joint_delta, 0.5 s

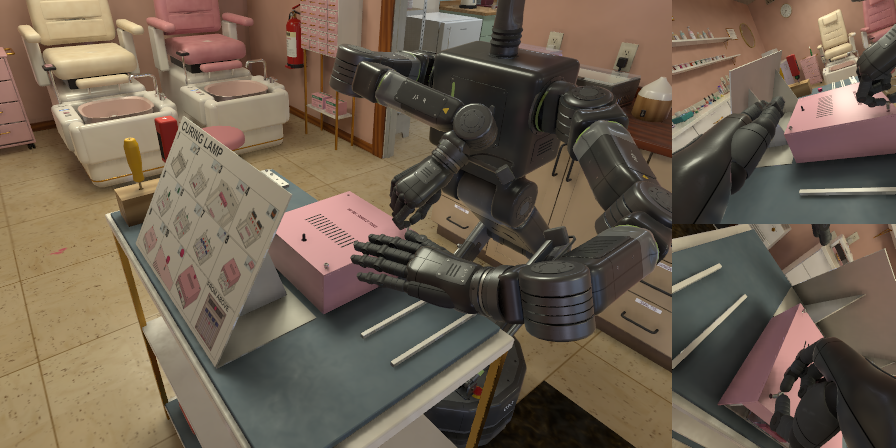R joints 106 -12 -97 92 65 -102 95, 416 124 120, 3 -28 -96, 100 1 2, 0, tips 17 35 106, 19 54 108, 7 44 64, -10 41 58, -22 41 53. L joints 79 47 -59 49 134 -88 -62, 566 294 148, -14 -50 -85, -38 82 -42, 30, tips 55 -104 74, 27 -144 97, 4 -154 102, -18 -145 98, -40 -122 85. Torso joints 242. Base. Camera 975 626 577, -52 -67 -53, -80 60 2

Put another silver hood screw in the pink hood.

R474501513498473483492500t500504498i501496498m500500500r500499501l500500500 L500500500501500500500500t500500500i500501500m500500500r500500500l500500500 B500500500
